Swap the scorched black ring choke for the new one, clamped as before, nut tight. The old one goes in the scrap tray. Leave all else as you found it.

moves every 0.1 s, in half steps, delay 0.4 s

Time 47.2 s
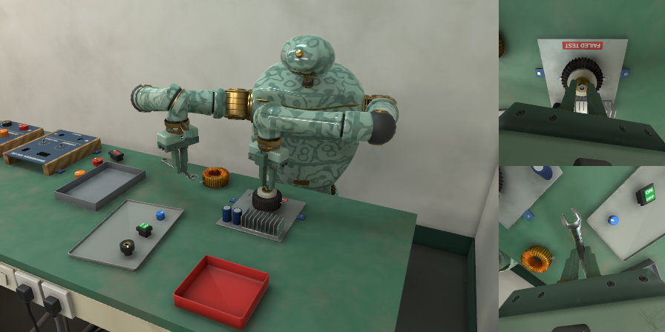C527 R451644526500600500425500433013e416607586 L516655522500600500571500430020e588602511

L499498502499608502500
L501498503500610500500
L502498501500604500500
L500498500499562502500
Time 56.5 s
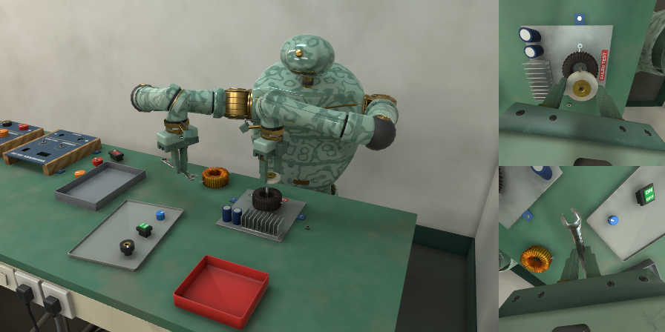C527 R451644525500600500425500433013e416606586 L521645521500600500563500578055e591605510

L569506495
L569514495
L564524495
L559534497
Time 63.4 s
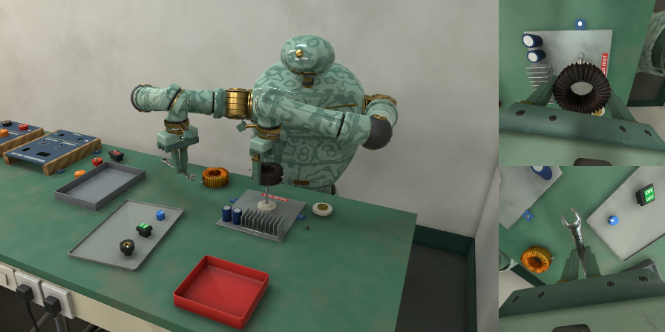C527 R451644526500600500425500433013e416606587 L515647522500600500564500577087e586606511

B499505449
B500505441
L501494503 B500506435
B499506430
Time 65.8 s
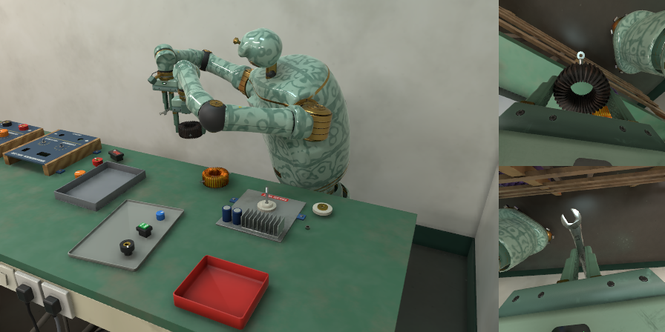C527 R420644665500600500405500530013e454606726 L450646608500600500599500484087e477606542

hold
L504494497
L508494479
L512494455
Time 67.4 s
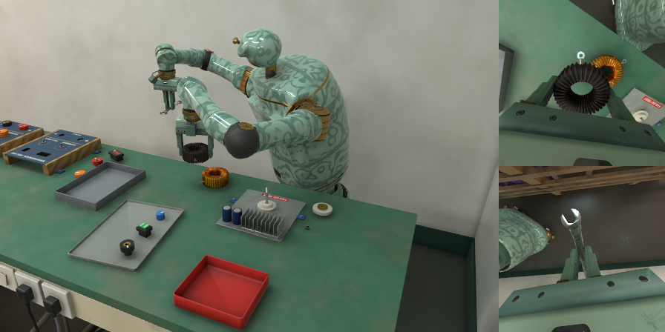C527 R420645666500600500405500531013e455606727 L460649559500600500599500483087e498608502

L529496381
L527498380
L527498380
L527498380
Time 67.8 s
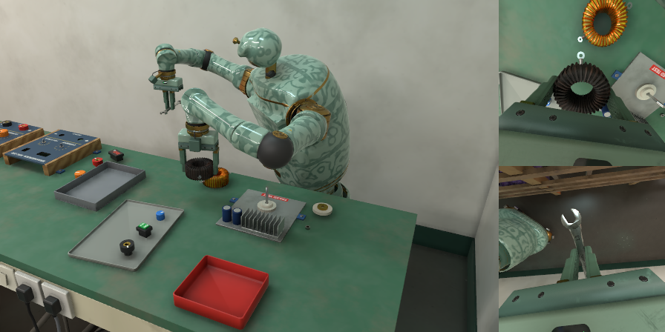C527 R420645666500600500405500531013e455606727 L466649532500600500599500483087e518608487

L528496383
L529496381
L527498380499500502500
L528498378
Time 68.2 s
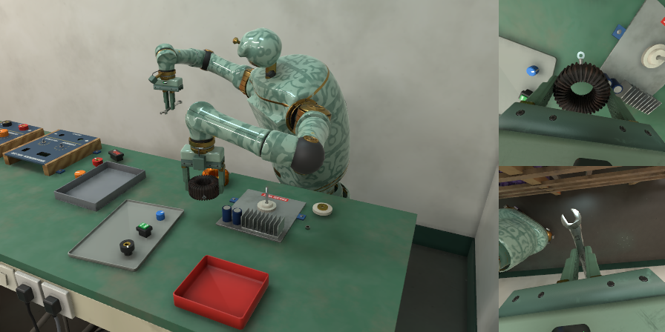C527 R420644666500600500405500531013e455606727 L471651505501600500599499483087e537609481

L527498380
L527496380
L528498378
L528498383
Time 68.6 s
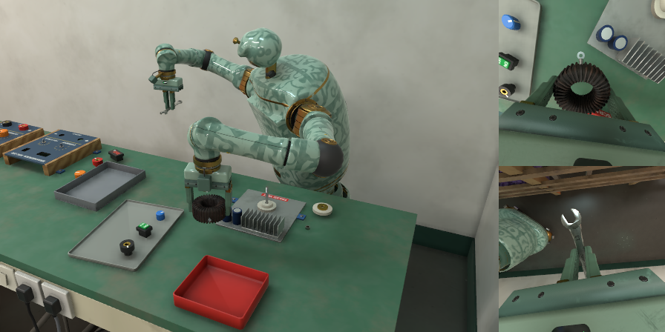C527 R420644666500600500405500531013e455606727 L477652479500600501599500483087e548610480

L526496388
L522496400
L518496418
L515494441497500501500
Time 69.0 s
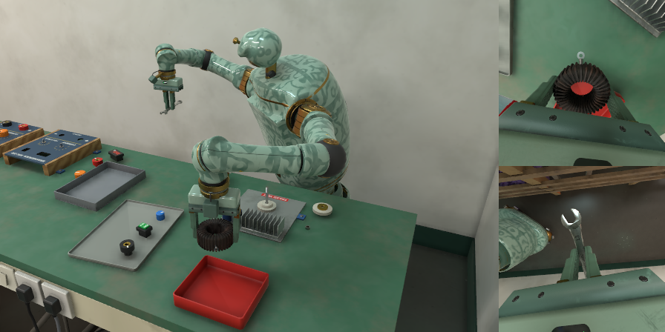C527 R420644666500600500405500531013e455606727 L483653453500600501599500483087e550610480

L508492468
hold
hold
hold
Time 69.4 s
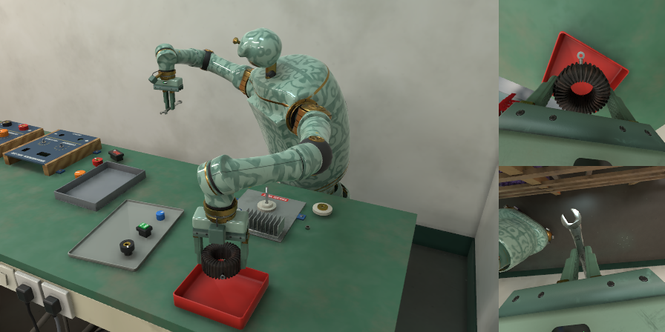C527 R420644666500600500405500531013e455606727 L487653432500600501599500483087e541608481

hold
hold
hold
L500490504
hold
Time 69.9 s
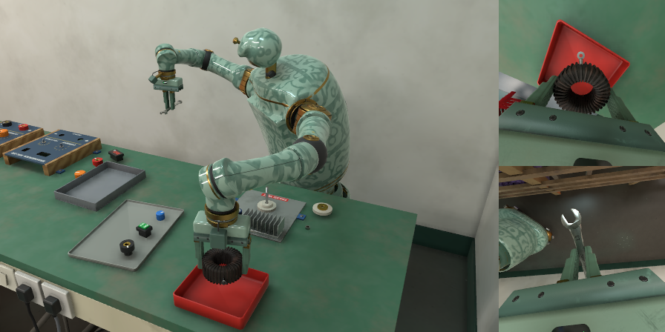C527 R420644666500600500405500531013e455606727 L488653430500600500599500483087e538608481

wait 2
L500510504
L498528508
L499544506
L502550505
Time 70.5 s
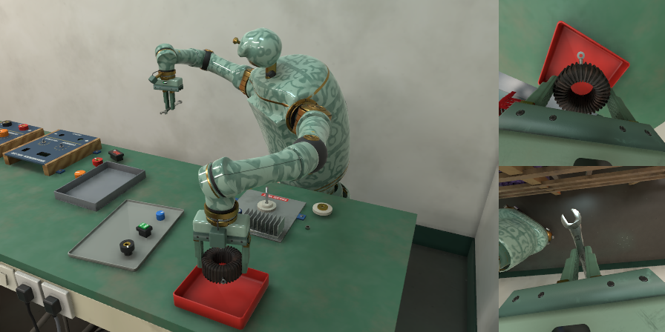C527 R420644666500600500405500531013e455606727 L487653430500600500599500483087e538608481

L502544505
L501532503
L502520501
L502512501
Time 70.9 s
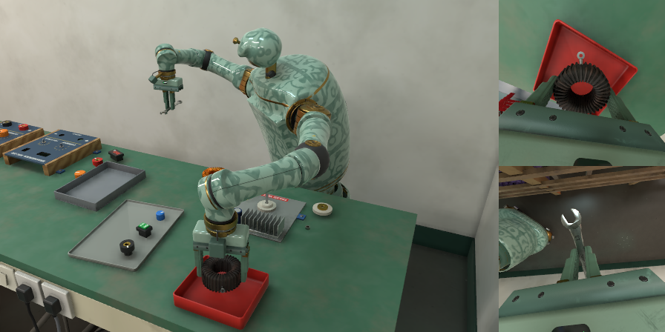C527 R420644666500600500405500531013e455606727 L487663431500600500599500483087e541613480

L502502501
hold
L502496501
L502496501499498502500
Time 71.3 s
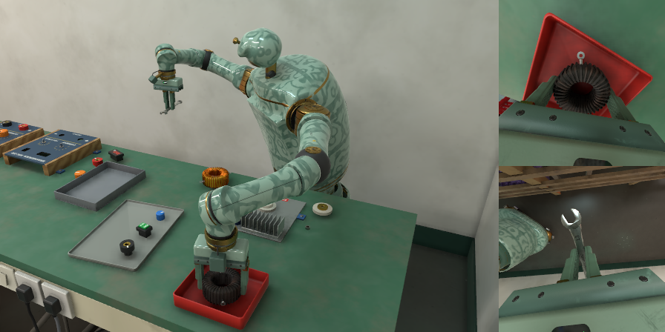C527 R420644666500600500405500531013e455606727 L487670431500600500599500483087e541615480

hold
hold
L502502501499500502515
hold
hold
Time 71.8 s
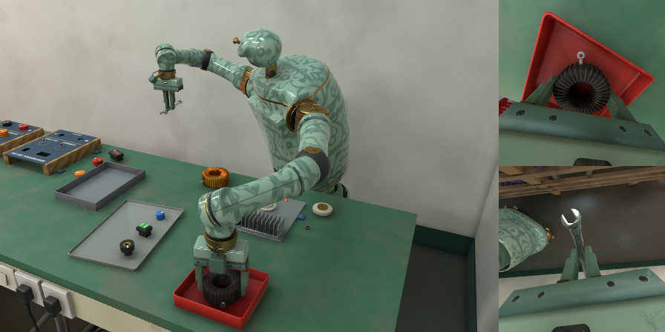C527 R420644666500600500405500531013e455606727 L487670431500600500599500484087e541616480

hold
L501494503
L501474503
L500452504
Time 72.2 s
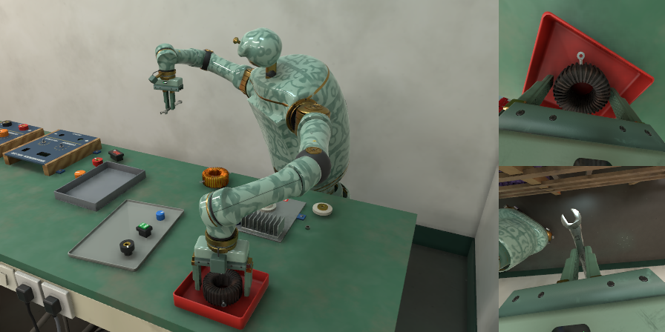C527 R420644667500600500405500531013e455606727 L487671431500600500599500484102e541616480

L499432522500502500500
L497424545500504500500
L492438578501504498500
L489460608501506498503
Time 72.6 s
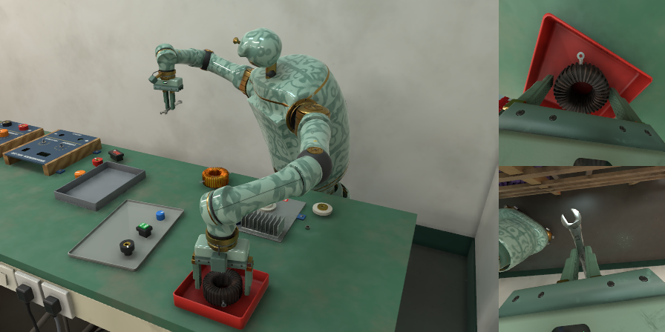C527 R420644666500600500405500531013e455606727 L487669432499600500599501484102e542615480

L488478620502508501500
L488488625502508501500
L487496626503508499500e520498500
L487498626503506499500
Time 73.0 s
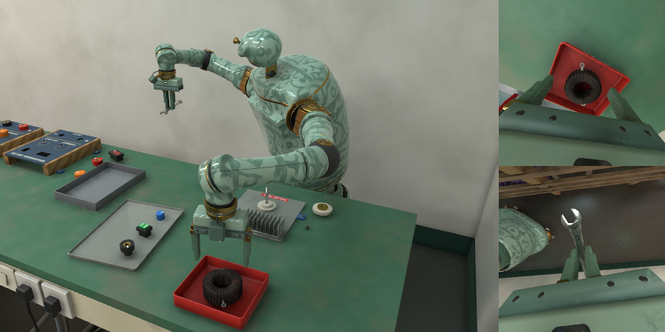C527 R420644667500600500405500531013e455606727 L486654441500600499598500482102e547610480

L486498628503506499500
L487500626503508499500
L486500628503508499500
L486500628502508501500
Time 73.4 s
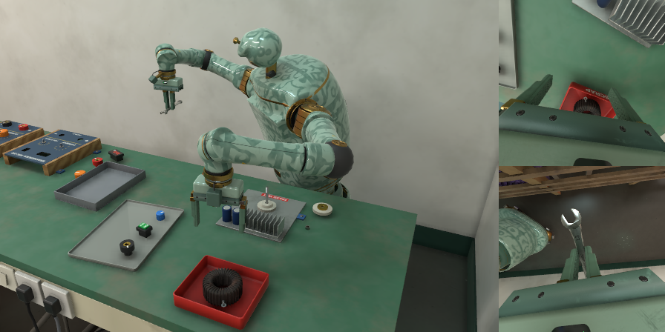C527 R420644667500600500405500531013e455606727 L483651468499600499597501476105e554610480

L486500628502508501500
L486500628503508499503
L486500628503508499500
L486502628503508499500e411490520
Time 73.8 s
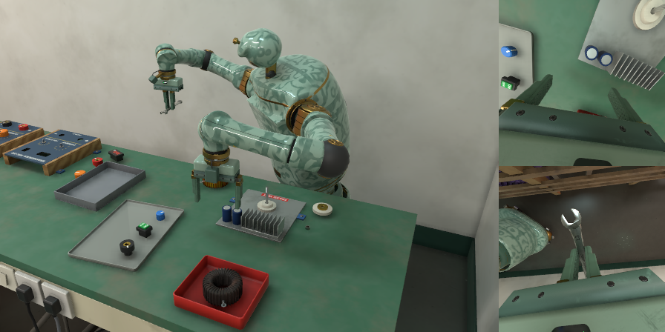C527 R420644666500600500405500531013e455607727 L480651496499600499596500471105e550610480

L486504628503508499500e402494529
L487508626503508499500
L487520618503506499500
L488528607502506501500
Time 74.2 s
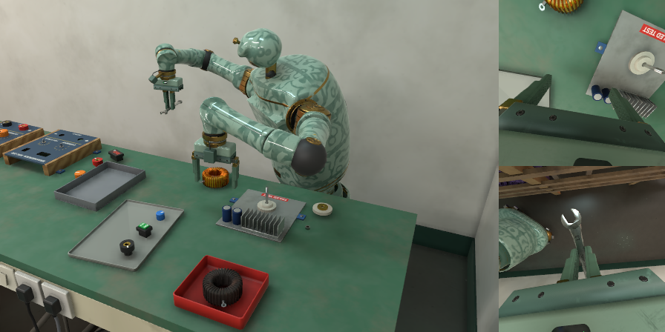C527 R420644667500600500405500531013e455607727 L478651524499600499594500465108e536610481

L492536578
L496538547503502499500
L499526522503502499500
hold
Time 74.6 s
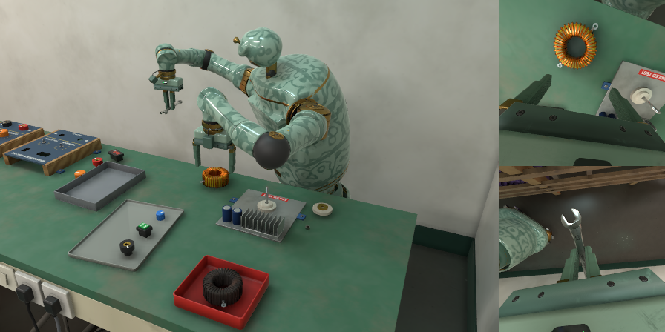C527 R420644667500600500405500531013e455606727 L475654550500600499592500460108e514609490

L503500504
hold
L502502501
L504516502500502500500
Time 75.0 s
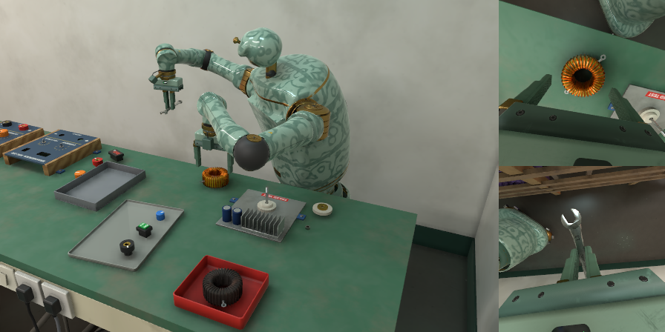C527 R420644666500600500405500531013e455606727 L474661561500600500591500458108e504614496

L505532503
L505538503500502500500
L504536502
L502528501
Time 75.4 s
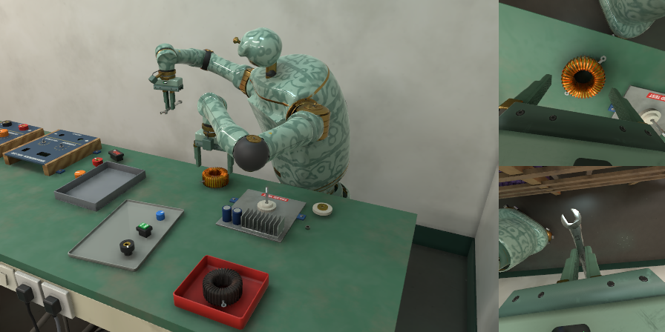C527 R420644667500600500405500531013e455606727 L474661562500600500591500458108e504615496

L500520500
L500510500
hold
hold
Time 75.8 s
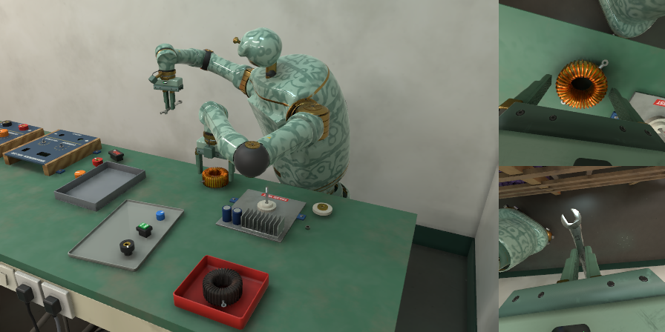C527 R420644667500600500405500531013e455606727 L475669562500600500590500457108e504619496

L502498501500500500460
L502498501500500500460
L502498501500500500460
L502498501500500500490
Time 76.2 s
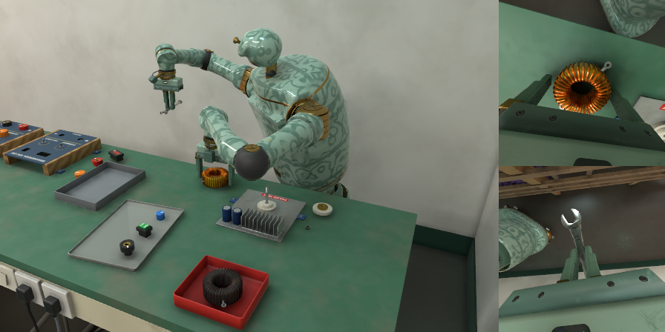C527 R420644667500600500405500531013e455606727 L475672562500600500590500457108e504621496

L502498501500500500490
L502498501500500500490
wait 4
L500476500
L501448498
L502418501
L504398502
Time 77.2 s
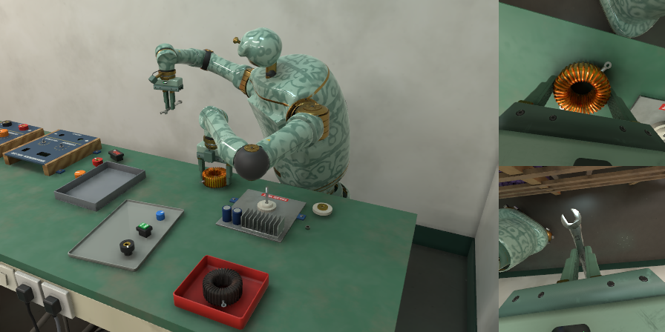C527 R420644667500600500405500531013e455606727 L475672562500600500590500457090e504621496

L502402501
L502418501502502501500
L502452501
L502482501
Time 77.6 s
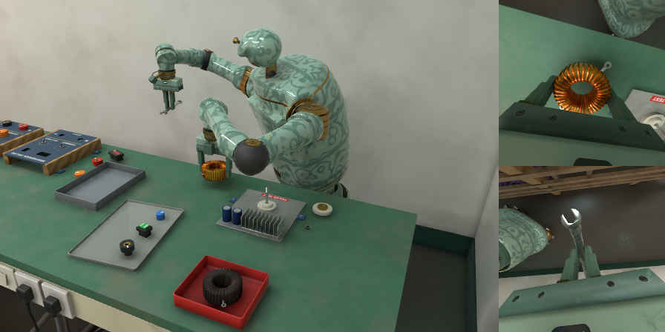C527 R420644666500600500405500531013e455606727 L475662562500600500590500457090e504615496

hold
hold
hold
hold
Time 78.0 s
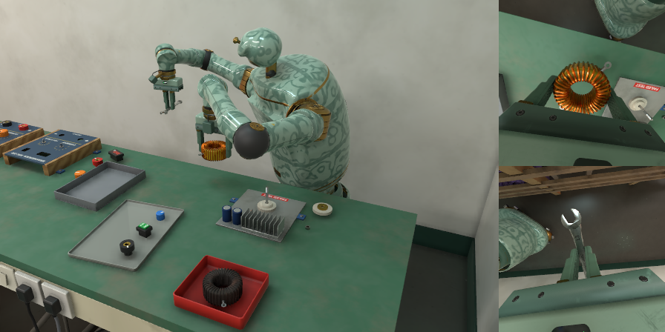C527 R420644667500600500405500531013e455606727 L475646562500600501590500456090e504606497

L500496500
hold
L503496499
hold
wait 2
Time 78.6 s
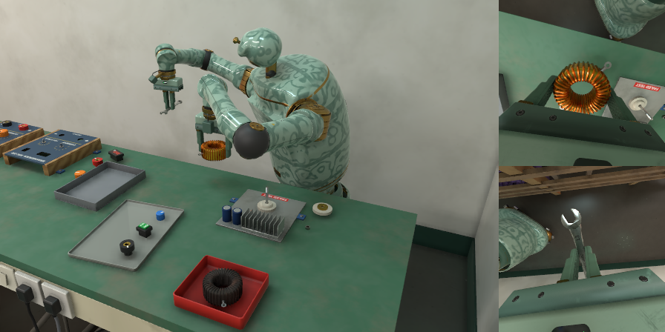C527 R420644666500600500405500531013e455606727 L474647562500600501590500456090e504606497

B500500502
B500499509
B501498518
B501498527
B501497536
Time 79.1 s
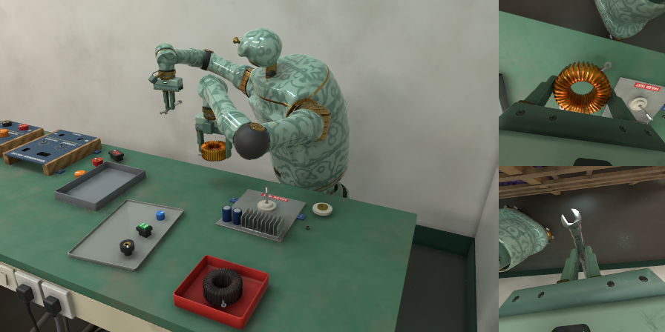C527 R420644666500600500405500531013e455606727 L475647562500600501590500456090e504606497

B501496544
B502495552
B502495559
B502495566
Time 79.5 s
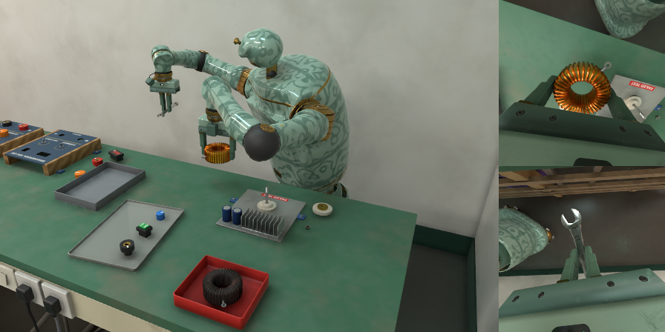C527 R417645657500600500403500524013e450606722 L479647557500600501593500462090e511606494

B503494570
B503494574
B503494576
B502493578
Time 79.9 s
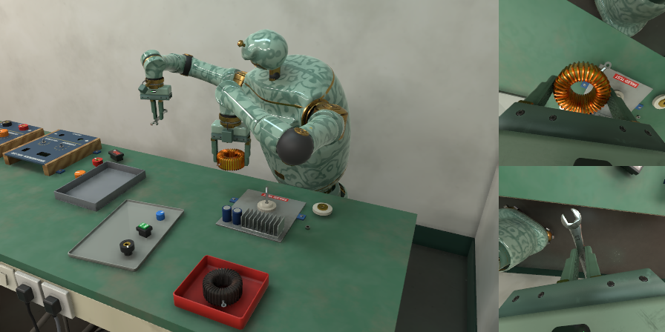C527 R413645633500600500400500508013e435606704 L490647544500600501598500478090e531606488

B502493581
B503493580
B503494577
B503494575
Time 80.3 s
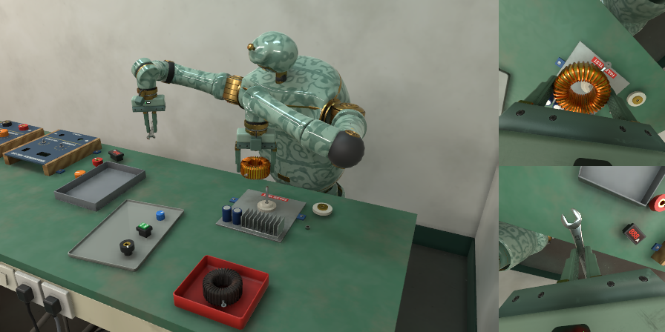C527 R414644599500600500401500485013e420606674 L510647530500600501600500501090e561606485

B503494571
B502494566
B502495560
B502496553
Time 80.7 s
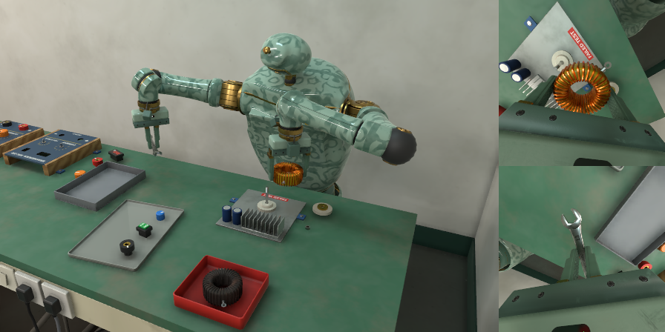C527 R424645565500600500408500461013e411606638 L533647521500600501597500525090e595606490

B502496546
B501496538
B501497530
B500499520
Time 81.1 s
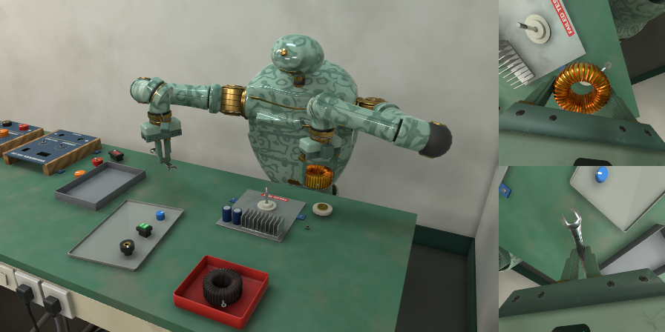C527 R437644540500600500417500444013e411606608 L553647518499600500590500544090e621606500

B500500510
hold
hold
hold
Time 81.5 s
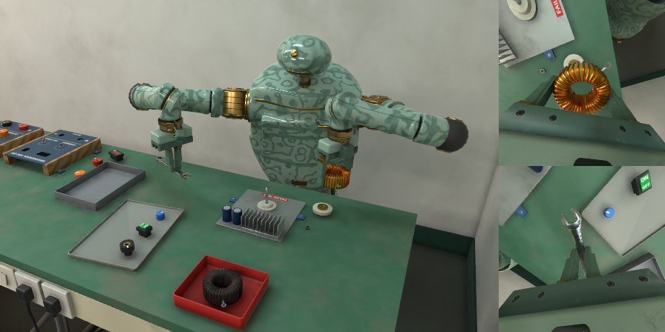C527 R447644527500600500424500435013e414606590 L565647518499600500585500553090e635606508

hold
L492492503500514500500
L482492505500532500500
L475490506498548499500
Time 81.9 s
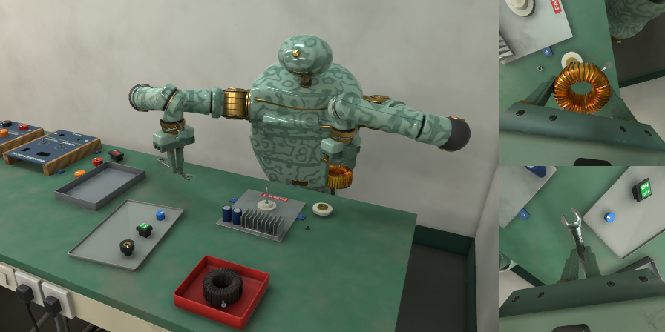C527 R448645526500600500424500435013e414606587 L566647518500600500584500554090e637606509

L468490507497560501500
L461490508499572502500
L457488506499578502500
L456488508497582501500
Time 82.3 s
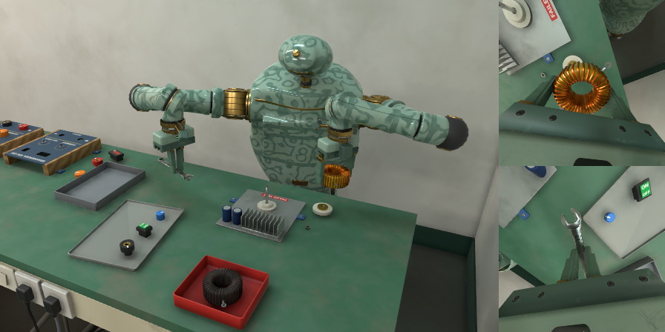C527 R448645526500600500424500435013e414606587 L563647518500600501592500539090e635605509

L456488508497582501500
L456490508500582500500
L456490508500582500500
L455492507497582501500
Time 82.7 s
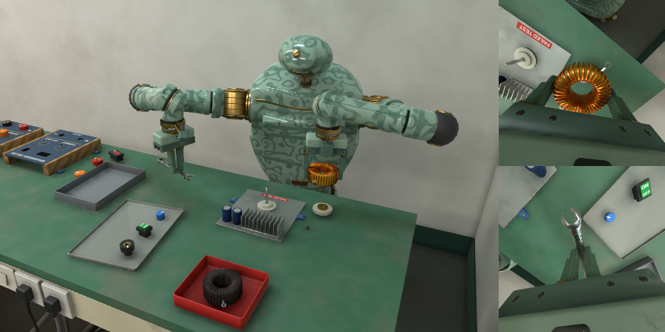C527 R448645526500600500424500435013e414606587 L554646520500600500599500484090e627601507

L456494508497580501500
L461496508499576502500
L464500507499568502500
L472508507500554500500
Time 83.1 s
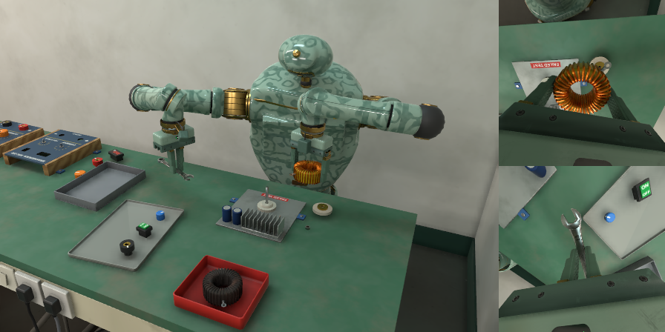C527 R448645526500600500424500435013e414606587 L544645521500600500570500428090e617596507

L480514504500538500500
L492508503499520502500
hold
L501492503
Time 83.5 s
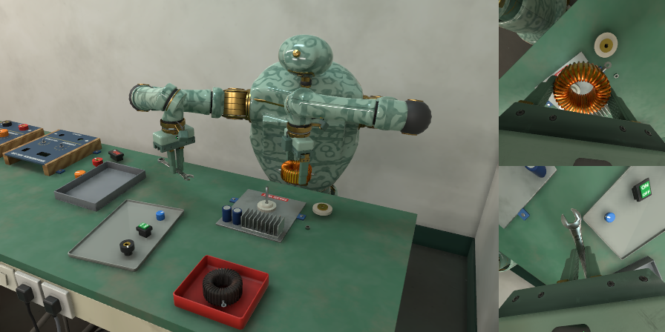C527 R448644526500600500424500435013e414606587 L535647523500600500517500401090e606593507

hold
hold
hold
L482494500
